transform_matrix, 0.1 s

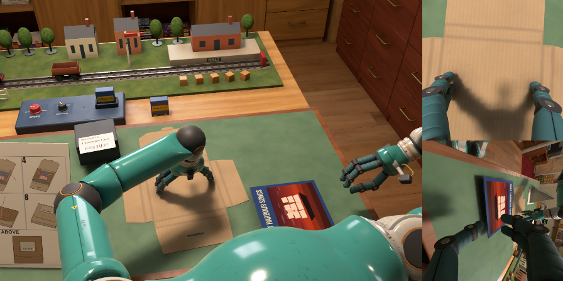R 357 -400 94, 15 77 -61, 12 60 79, 28, tips 0 -23 146, 12 22 147, -12 22 147. L 586 -24 18, 35 -1 -94, -9 -100 -2, 126, tips 0 76 145, 12 -74 147, -12 -74 146. Base. Camera -270 212 920, 72 -26 -65, -35 -94 0
right matrix: -0.981 0.121 0.152 0.357 0.195 0.602 0.774 -0.400 0.002 0.789 -0.614 0.094; gripper: 0.028; thumb: 0.000 -0.023 0.146; index: 0.012 0.022 0.147; middle: -0.012 0.022 0.147
left matrix: 0.932 -0.090 0.352 0.586 -0.093 -0.996 -0.008 -0.024 0.351 -0.025 -0.936 0.018; gripper: 0.126; thumb: 0.000 0.076 0.145; index: 0.012 -0.074 0.147; middle: -0.012 -0.074 0.146
base: 0.000 0.000 0.000

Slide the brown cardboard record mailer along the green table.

right matrix: -0.981 0.122 0.152 0.357 0.195 0.602 0.774 -0.401 0.003 0.789 -0.614 0.093
left matrix: 0.934 -0.080 0.349 0.587 -0.086 -0.996 0.002 -0.025 0.347 -0.032 -0.937 0.014; gripper: 0.118; thumb: 0.000 0.074 0.146; middle: -0.012 -0.068 0.148
